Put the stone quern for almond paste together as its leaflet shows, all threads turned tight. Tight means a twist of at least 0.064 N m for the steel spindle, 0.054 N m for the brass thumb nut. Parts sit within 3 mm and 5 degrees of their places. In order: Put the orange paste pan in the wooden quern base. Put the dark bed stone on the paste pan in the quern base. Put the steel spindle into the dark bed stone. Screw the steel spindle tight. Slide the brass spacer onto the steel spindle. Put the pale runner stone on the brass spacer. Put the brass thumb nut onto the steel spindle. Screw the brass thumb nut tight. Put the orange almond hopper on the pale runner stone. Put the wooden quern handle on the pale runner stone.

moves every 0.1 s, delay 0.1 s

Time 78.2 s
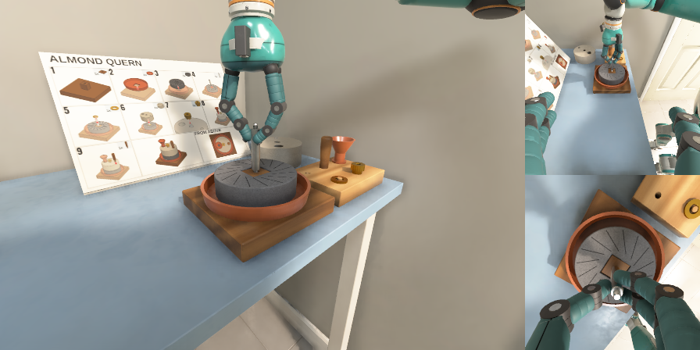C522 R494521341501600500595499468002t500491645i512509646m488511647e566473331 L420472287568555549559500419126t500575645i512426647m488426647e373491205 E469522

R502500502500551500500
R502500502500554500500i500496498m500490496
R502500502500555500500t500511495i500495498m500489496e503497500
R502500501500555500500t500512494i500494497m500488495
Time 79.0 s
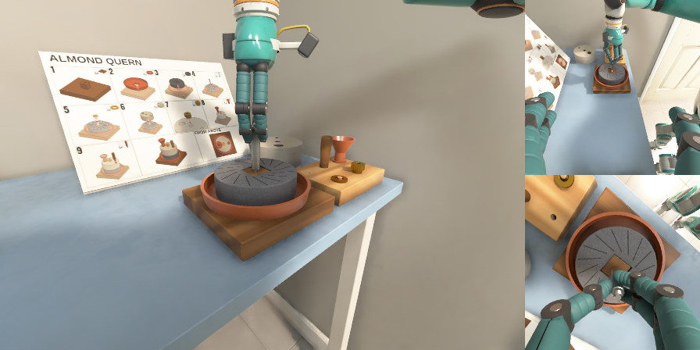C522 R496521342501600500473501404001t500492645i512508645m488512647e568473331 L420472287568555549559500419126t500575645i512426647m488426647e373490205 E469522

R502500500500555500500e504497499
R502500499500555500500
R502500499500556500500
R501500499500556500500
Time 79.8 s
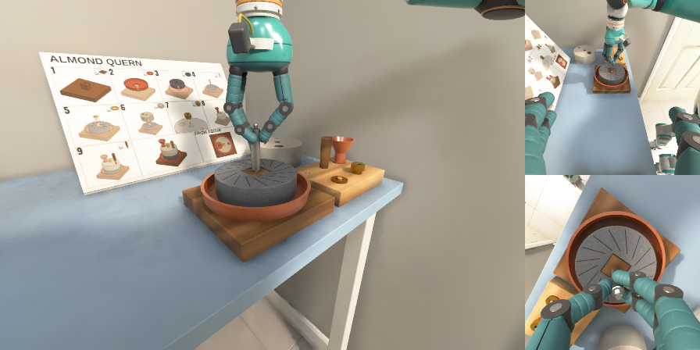C522 R496521340501600501403501524000t500492645i512508646m488511647e569473331 L420472287568555549559500419126t500575645i512426647m488426647e373491205 E469522

R499500500500556500500
R499500500500556500500
R499500501500555500500
R499500501499555500500e499498501
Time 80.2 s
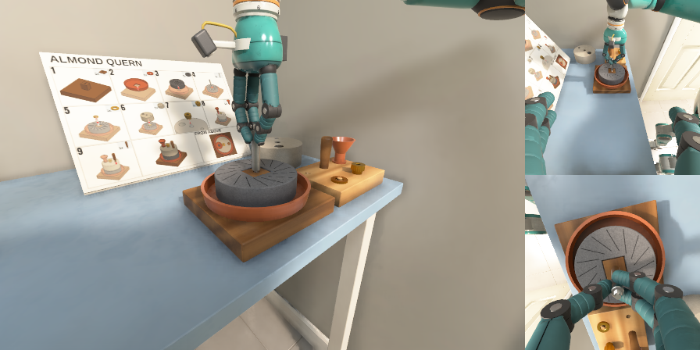C522 R495521339501600501460500592000t500492645i512508646m488511647e568473331 L420472287568555549559500419126t500575645i512426647m488426647e373491205 E469522

R499500501500556500500
R499500501500556500500
R499500502500555500500
R500500502500555500500
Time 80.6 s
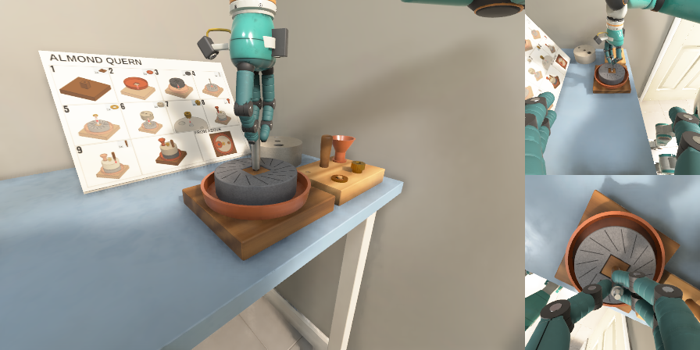C522 R495521339501600501531499595000t500492645i512508646m488511647e567473332 L420472287568555549559500419126t500575645i512426647m488426647e373490205 E469522

R500500502500554500500
R500500502500547500500
R500500502500537500500e500497500
R501500501500521500500
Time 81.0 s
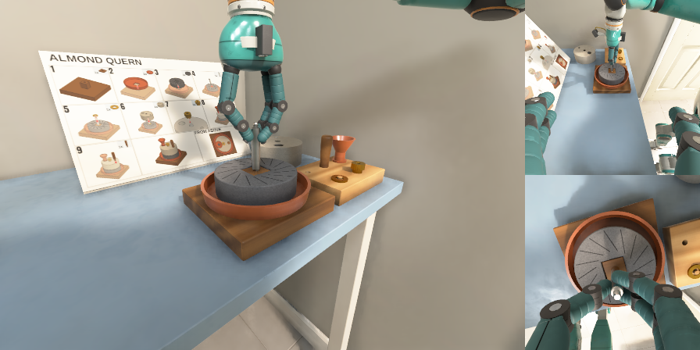C522 R494521340501600500593499538000t500491645i512507645m488510647e566473332 L420472287568555549559500419126t500575645i512426647m488426647e373490205 E469522

hold
R501500500500501500500
hold
Rt500509496i500497499m500491496
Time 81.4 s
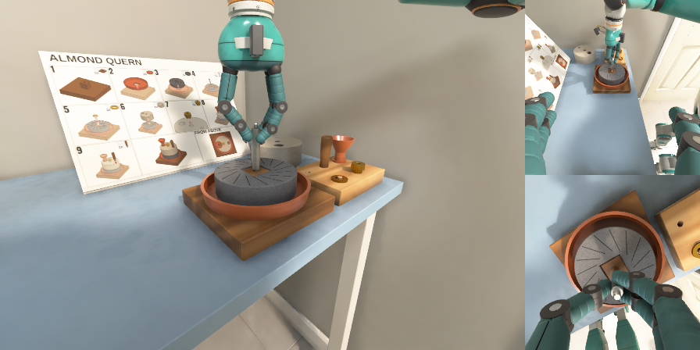C522 R494521340501600501598499519001t500491646i512508646m488511647e566473332 L420472287568555549559500419126t500575645i512426647m488426647e373490205 E469522

Rt500503499i500499500m500497499
Rt500499500i500501500m500501500
Rt500498500i500502500m500502500
Rt500497500i500504500m500504500
R500500500t500496500i500505500m500505500
Rt500493500i500509501m500506500
Ri500510501m500504500
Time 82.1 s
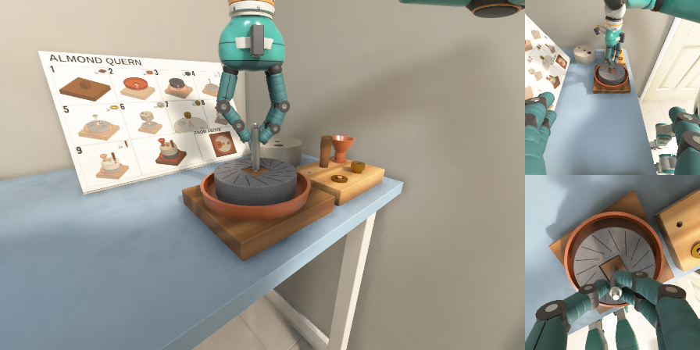C522 R494521340501600501598499520009t500487646i512511646m488515647e566473332 L420472287568555549559500419126t500575645i512426647m488426647e372490205 E469522

Ri500505501m500501500
hold
R500500500500498500500i500499500
R501500500500486500500
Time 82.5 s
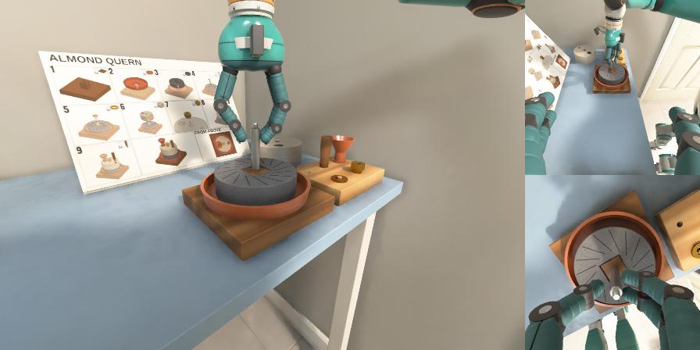C522 R494521340501600501598499520019t500482646i512518647m488517647e566473332 L420472287568555549559500419126t500575645i512426647m488426647e372490205 E469522

R503500500500471500500
R503500499500458500500
R501500499500449500500
R500500499500446500500
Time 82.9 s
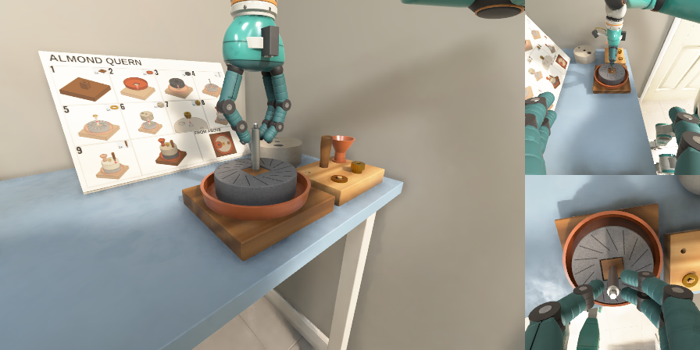C522 R495521340501600500583499555018t500482646i512517647m488517647e567473331 L420472287568555549559500419126t500575645i512426647m488426647e372490205 E469522

R501500499500445500500
R501500500500445500500e501497500
R501500500500445500500
R501499500500445500500
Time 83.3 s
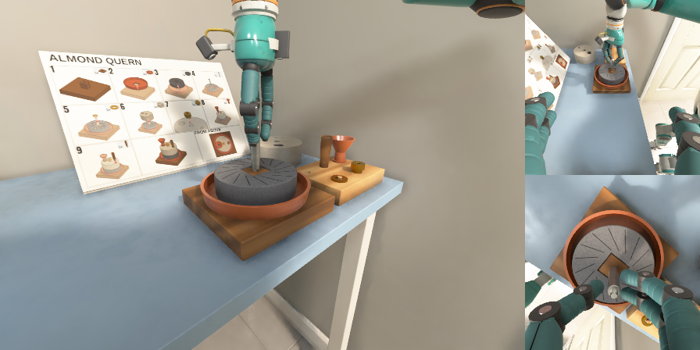C522 R495521340501600500507500600018t500482646i512517647m488517647e568473331 L420472287568555549559500419126t500575645i512426647m488426647e372490205 E469522

R502500500500445500500
R501500501501445500500
R501500501501445500500
R501500501500445500500e502497499
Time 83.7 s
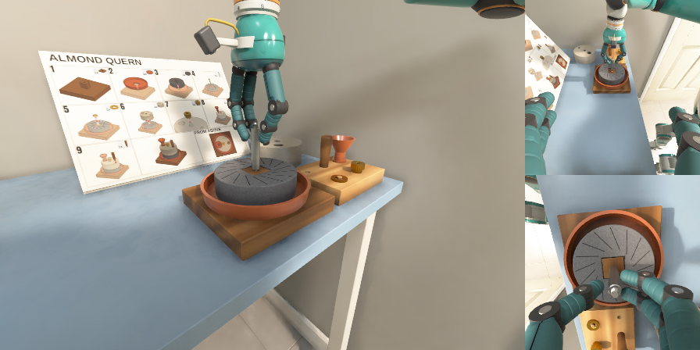C522 R496521340501600501432500573018t500482646i512517647m488517647e568473331 L420472287568555549559500419126t500575645i512426647m488426647e372490205 E469522

R501500501500445499500
R500500502500445500500
R500501501500445500500
R500500501500445500500
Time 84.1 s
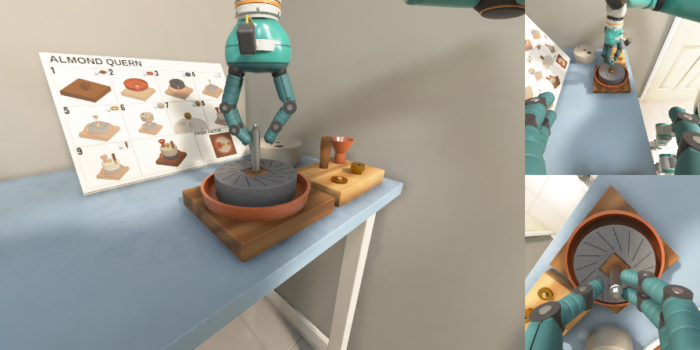C522 R496522340501600500401501510018t500482646i512517647m488517647e568473331 L420472287568555549559500419126t500575645i512426647m488426647e373491205 E469522

R500500501500445500500
R499500501500445500500e498498501
R499500501501445500500
R499500501501445500500
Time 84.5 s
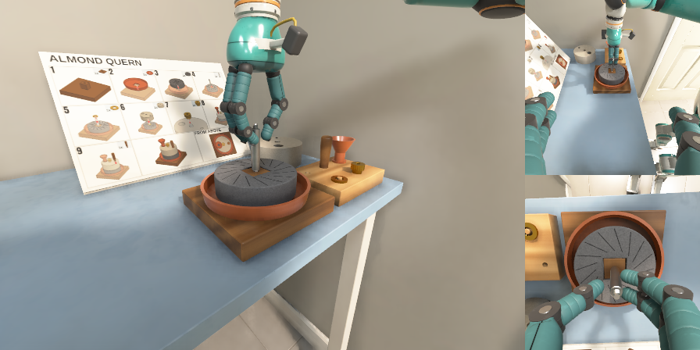C522 R496521341501600500431500427018t500482646i512517647m488517647e568473331 L420472287568555549559500419126t500575645i512426647m488426647e373490205 E469522

R499499501501445500500
R499500500500444500500
R498500500500445500500e498498500
R498500499500445500500
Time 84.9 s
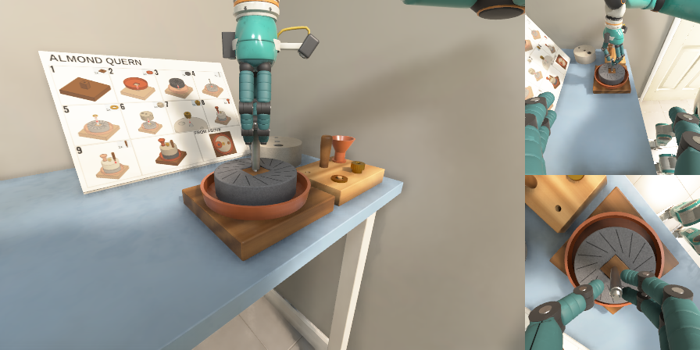C522 R495521341500600500507500400018t500482646i512517647m488517647e568473331 L420472287568555549559500419126t500575645i512426647m488426647e372490205 E469522

R499500499501445500500
R499501499500445500500
R499500499500446500500
R498500499500453500500
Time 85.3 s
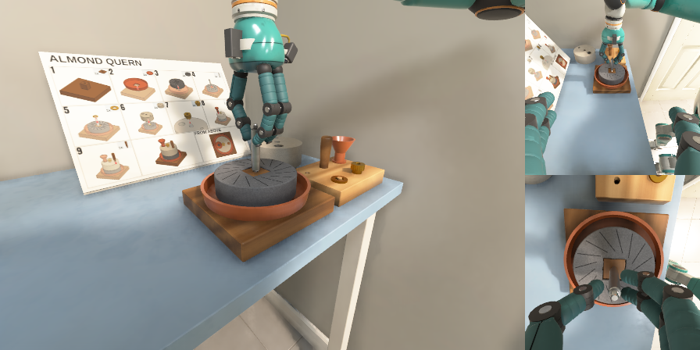C522 R495521341501600500577499437018t500482646i512517647m488517647e567473331 L420472287568555549559500419126t500575645i512426647m488426647e373491205 E469522

R498500500501463500500t500505500i500496500m500494500
R498500500501479500500i500495500
Rt500505500i500495500m500494499
R500500500500499500500t500506500i500495500m500493499
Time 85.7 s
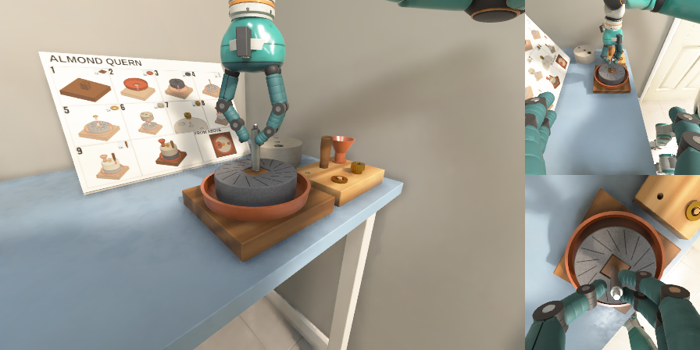C522 R494521341501600500597499477011t500486646i512514647m488513647e566474331 L420472287568555549559500419126t500575645i512426647m488426647e373491205 E469522

Rt500505500i500495500m500499499
Rt500505500i500495500
Rt500502499i500498499m500497499
Rt500506497i500495498m500492498
R500500501500502500500t500509495i500493496m500489496
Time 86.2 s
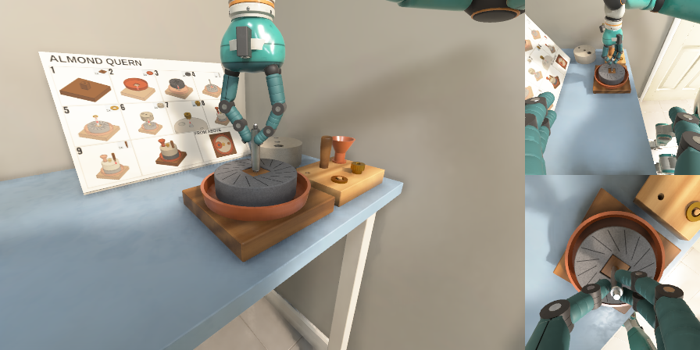C522 R494521341501600500597499477004t500490646i512511647m488512647e566474331 L420472287568555549559500419126t500575645i512426647m488426647e373491205 E469522

R500500501500514500500e500496500
R500499502500529500500
R501499502500542500500i500495499
R502499502500551500500t500509496m500490496
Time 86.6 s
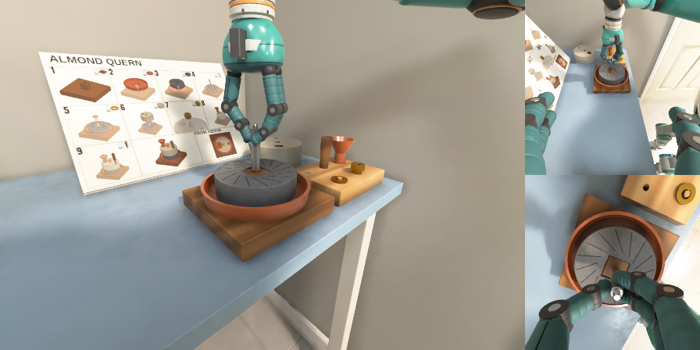C522 R494522341501600500586499449001t500491645i512508646m488511647e566473331 L420472287568555549559500419126t500575645i512426647m488426647e373491205 E469522

R502499502500555500500t500510496i500495498m500489496
R502499502500555500500t500512495i500494497m500488495
R502500502500555500500i500493497m500487495e503497500
R503500501500555500500
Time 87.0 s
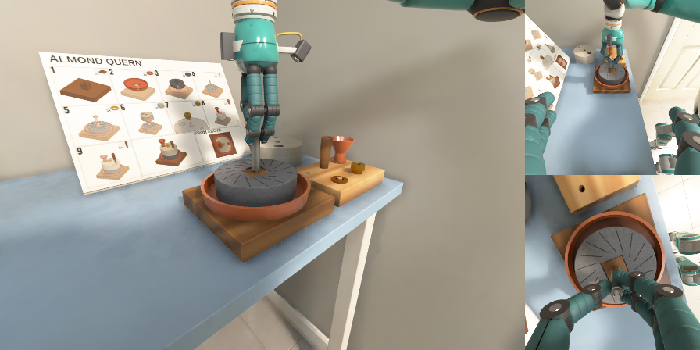C522 R495522342501600500523500403001t500492645i512508646m488511647e567474331 L420472287568555549559500419126t500575645i512426647m488426647e373491205 E469522

R503499501500555500500
R503499500500555500500
R503500500500555500500
R502500500500555500500m500485494
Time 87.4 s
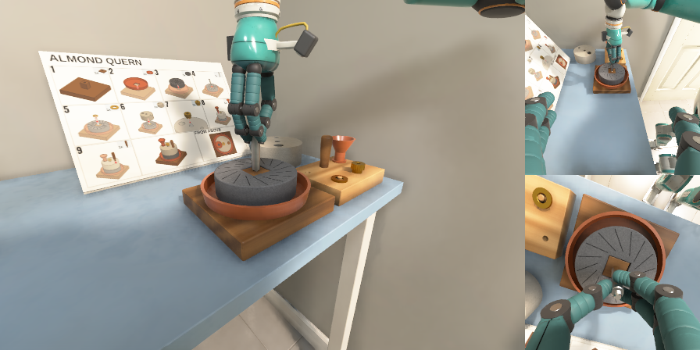C522 R496521341501600500454501411001t500492645i512508646m488511647e568473331 L420472287568555549559500419126t500575645i512426647m488426647e372490205 E469522

R502500499500555500500
R502500499500556500500e503497499
R502500499500555500500
R501500499500555500500
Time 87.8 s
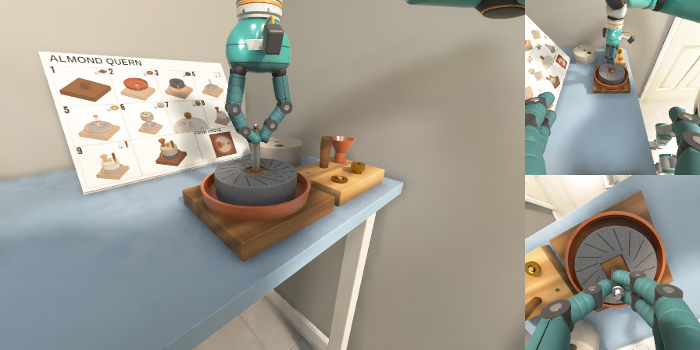C522 R496522340501600501401501483000t500492645i512508646m488511647e569473331 L420472287568555549559500419126t500575645i512426647m488426647e373491205 E469522

R501500499500555500500t500512494i500491496m500488495
R500500499500556500500
R500500499500556500500
R500500499500555500500e501498500
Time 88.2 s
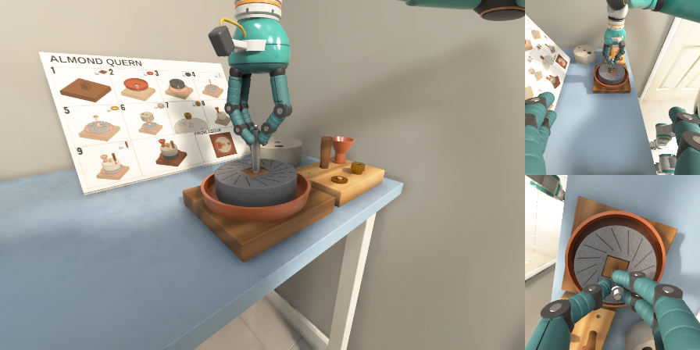C522 R496522339501600501420500561000t500492645i512508646m488510647e569473331 L420472287568555549559500419126t500575645i512426647m488426647e373491205 E469522

R500500500499555500500
R499500500499555500500
R499500500500556500500
R499500501500556500500
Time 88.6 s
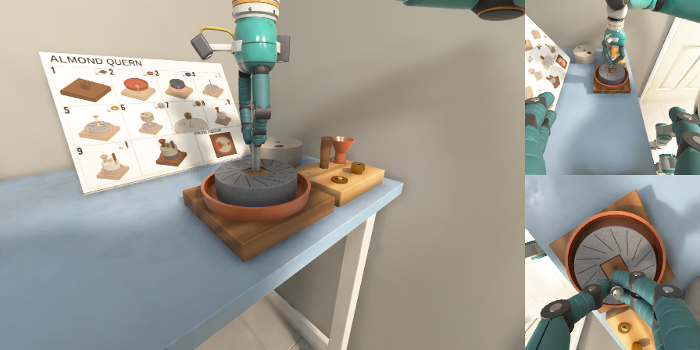C522 R495522339501600500479500598000t500492645i512508646m488510647e568473331 L420472287568555549559500419126t500575645i512426647m488426647e373491205 E469522

R499500501500555500500
R499500501500555500500e499497501
R499500502500555500500
R500499502499554500500
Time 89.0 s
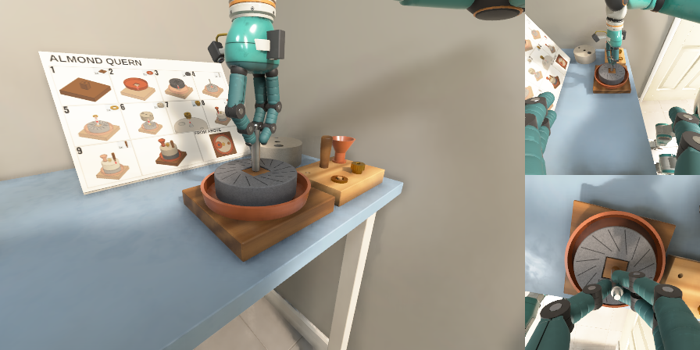C522 R494521340501600501566499575000t500491645i512507646m488510647e567473331 L420472287568555549559500419126t500575645i512426647m488426647e373490205 E469522

R500499502499547500500
R500500502500537500500
R500500501500521500500
R501499500500508500500
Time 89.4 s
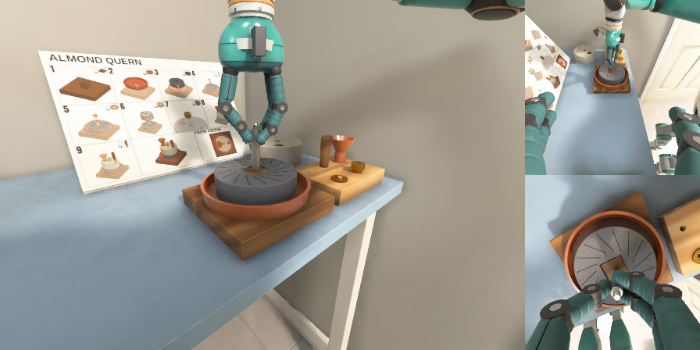C522 R494521340501600500597499522000t500491645i512507646m488510647e566473332 L420472287568555549559500419126t500575645i512426647m488426647e372490205 E469522

hold
Rt500511495i500494498m500489496
Rt500509496i500495498m500492497
Rt500503499i500498499m500497499
R500500500t500499500i500501500m500501500
Rt500498500i500502500m500502500
Rt500497500i500504500m500503500
Rt500496500i500505500m500504500
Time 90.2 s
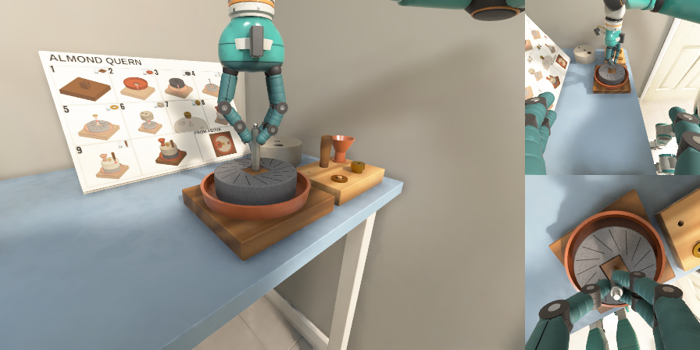C522 R494521340501600500598499519003t500489646i512508646m488511647e566473332 L420472287568555549559500419126t500575645i512426647m488426647e372490205 E469522

Rt500493499i500509500m500507499
Rt500495500i500510501
Ri500506501m500503500
Ri500501500
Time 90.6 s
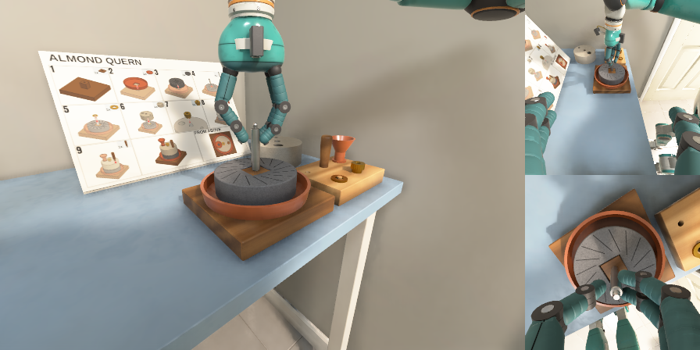C522 R494521340501600500598499519016t500483645i512516646m488517646e566473332 L420472287568555549559500419126t500575645i512426647m488426647e372490205 E469522

R501500500500497500500i500499500m500499500
R502500500500485500500
R502500500500471500500
R502500500500458500500
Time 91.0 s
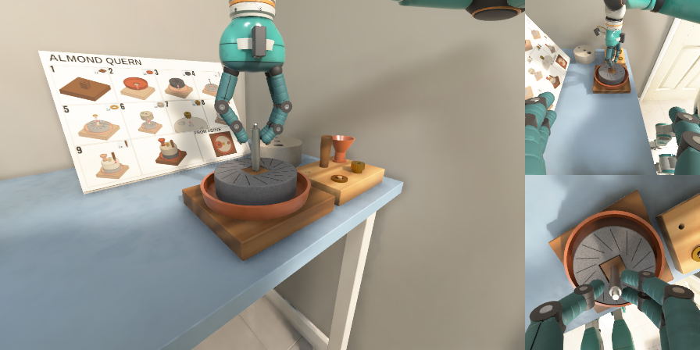C522 R494521340501600500597499524018t500482646i512518646m488518647e567473332 L420472287568555549559500419126t500575645i512426647m488426647e372490205 E469522

R501500499500450500500e502497499
R501500499500446500500
R501499499501445500500
R501501499500445500500
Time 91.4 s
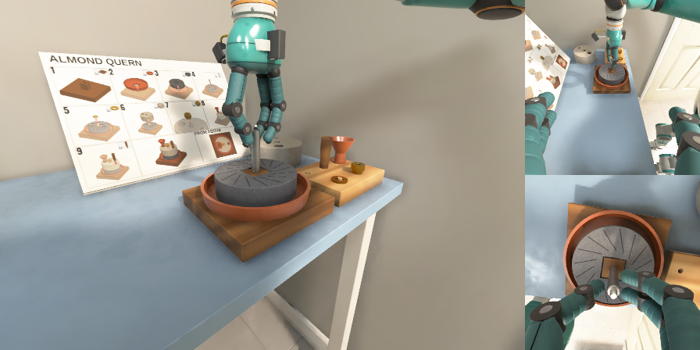C522 R495522340501600500555499583018t500482646i512517646m488517647e567473331 L420472287568555549559500419126t500575645i512426647m488426647e373491205 E469522

R501500500500445500500
R501500501500445500500
R502500501500445500500
R502500501500445500500e502497500
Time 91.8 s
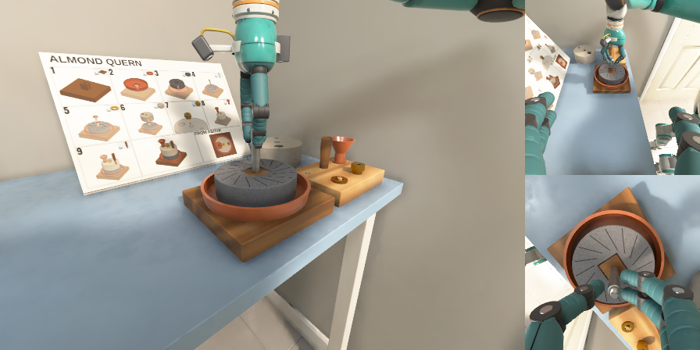C522 R495522340501600500486500599018t500482646i512517646m488517647e568474331 L420472287568555549559500419126t500575645i512426647m488426647e373491205 E469522

R501500500501445500500
R500500500501445500500
R500500501500445500500
R500500502500445500500
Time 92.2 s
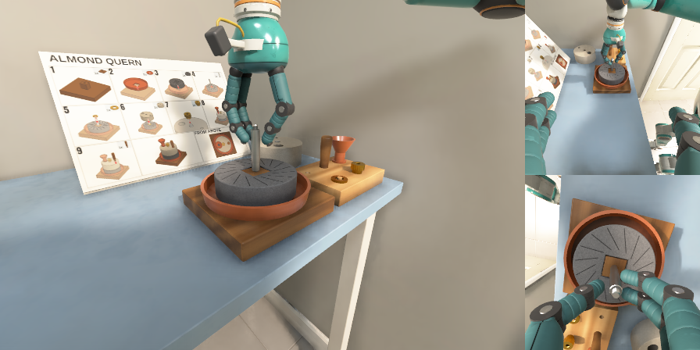C522 R496522340501600501413500549018t500482646i512517646m488517647e568473331 L420472287568555549559500419126t500575645i512426647m488426647e373490205 E469522

R500500501500445500500
R500500501500445499500e500497500
R500500501500445499500
R499499501500445500500
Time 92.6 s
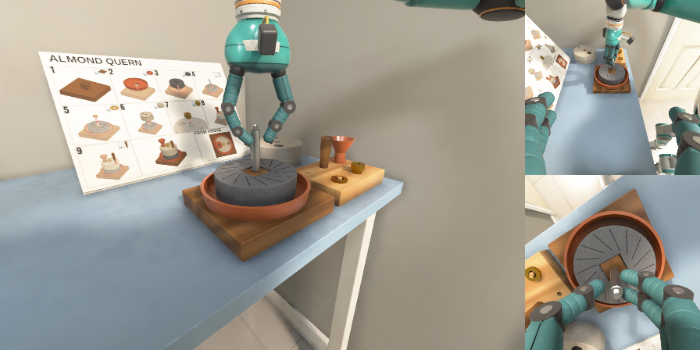C522 R496522340501600500402501480018t500482646i512517646m488517647e568473331 L420472287568555549559500419126t500575645i512426647m488426647e373490205 E469522

R499500501500445500500
R499500501501445500500
R499500500500445500500
R499500500500445500500e500498500
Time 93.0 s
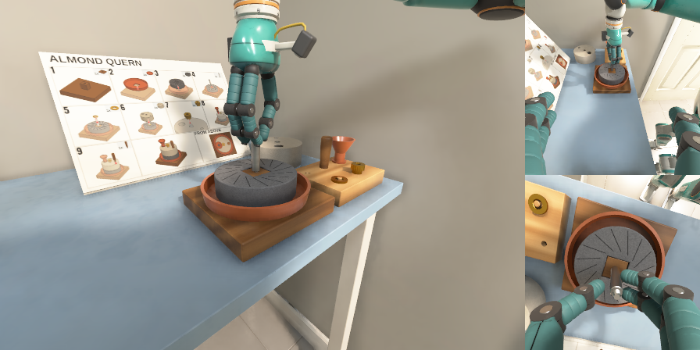C522 R496522341501600500457501410018t500482646i512517646m488517647e568473331 L420472287568555549559500419126t500575645i512426647m488426647e373491205 E469522

R499500500500445500500
R499500500500445500500
R498501499500445500500
R499500499501445500500
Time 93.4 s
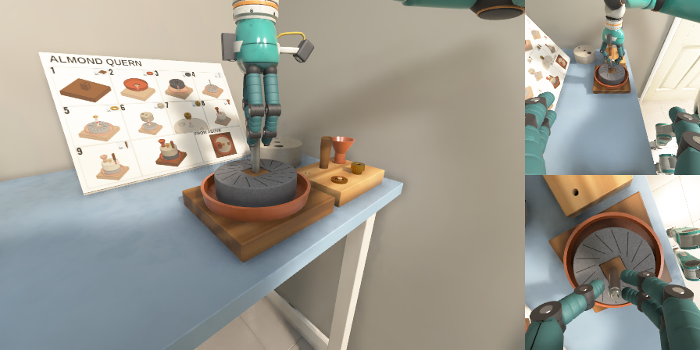C522 R495522341501600500536500407018t500482646i512517646m488517647e567473331 L420472287568555549559500419126t500575645i512426647m488426647e373491205 E469522

R499500499501446500500
R498500500500453500500e499497501
R498500500500463500500t500505500i500496500m500496500
R499499500500479500500t500506500m500495500
